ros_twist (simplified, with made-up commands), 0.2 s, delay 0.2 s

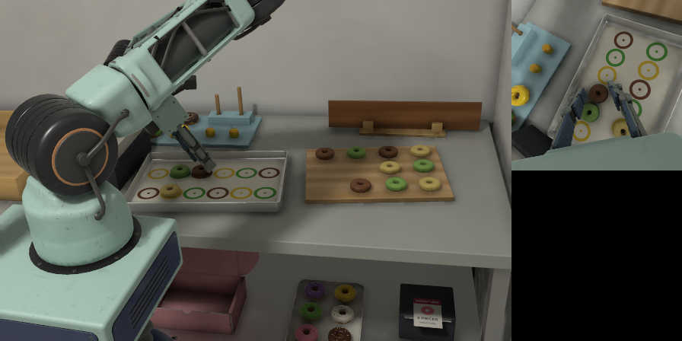R 544 39 46, 35 -31 -89, -68 -74 -1, 52. Camera -559 -436 664, 83 27 -49, 26 -96 -8

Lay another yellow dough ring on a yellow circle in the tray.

twist: {linear: {x: 0.028, y: -0.211, z: 0.048}, angular: {x: 0.00, y: 0.00, z: 0.03}}
gripper: {position: 0.052}
